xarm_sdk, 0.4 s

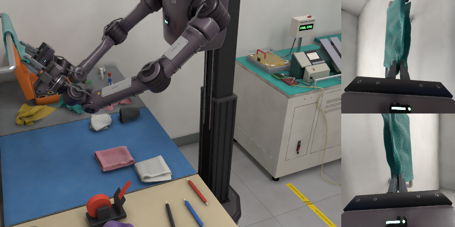R 716 -180 1220, 69 21 69, -71 0 71, 4. L 721 5 1227, 66 -37 65, 71 0 -71, 9. Base. Camera 770 1390 1744, -35 -79 -50, -91 41 -1
right.set_servo_cartesian([716.2, -180.1, 1220.4, 45.6, 8.4, 98.6])
right.set_gripper_position(32)
left.set_servo_cartesian([721.0, 5.2, 1226.8, -47.3, 15.3, -105.9])
left.set_gripper_position(71)
base.move(0.0, 0.0, 0.0)

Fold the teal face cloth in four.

right.set_servo_cartesian([715.7, -179.5, 1220.8, 45.7, 8.3, 98.6])
right.set_gripper_position(0)
left.set_servo_cartesian([720.9, 5.0, 1227.2, -47.3, 15.2, -105.9])
left.set_gripper_position(33)
